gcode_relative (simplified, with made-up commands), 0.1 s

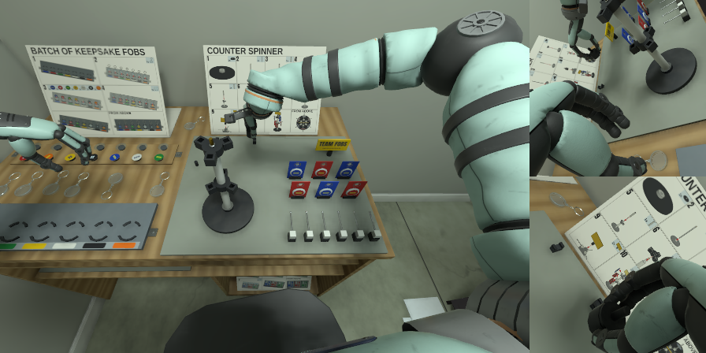R 574 -65 161, 1 0 -100, 100 7 1, 21, tips 13 22 104, 20 56 105, 5 56 105. L 434 302 250, -1 0 -100, -35 94 0, 31, tips 13 -18 105, 20 -61 106, 6 -61 106. Base. Head -10 48. Camera 111 -13 552, 60 -12 -79, -18 -98 2

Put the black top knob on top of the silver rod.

T1 G91 G1 X-12.0 Y7.4 Z23.8 A0.1 B0.1 C3.5 S7.0
